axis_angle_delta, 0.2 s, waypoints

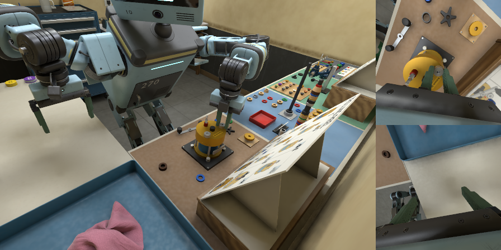R 295 -439 211, 0 0 -100, 0 -100 0, 110. L 513 4 131, 0 0 -100, 94 34 0, 23. Base. Camera 862 -513 577, -57 55 -61, 66 75 6

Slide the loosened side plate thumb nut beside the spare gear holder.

right position: 0.0 0.0 0.0
left position: -0.1 0.0 0.0; rotation: 0.01 0.02 1.00 25.5; gripper: 1.3
base: 0.0 0.0 0.0
